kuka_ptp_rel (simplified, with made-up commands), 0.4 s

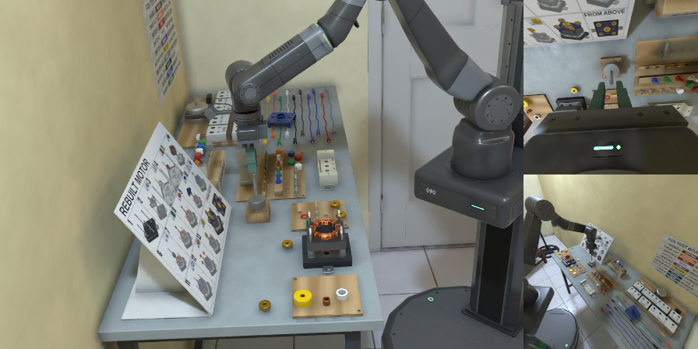R joints 33 46 71 0 63 13, 504 -372 152, 0 0 -100, -73 -69 0, 20. Torso joints 492. Base. Camera 1355 616 826, -58 -66 -47, -71 70 -9

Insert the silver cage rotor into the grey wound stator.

PTP_REL {A1 0.20, A2 0.25, A3 -0.25, A4 0.01, A5 0.02, A6 -0.20}
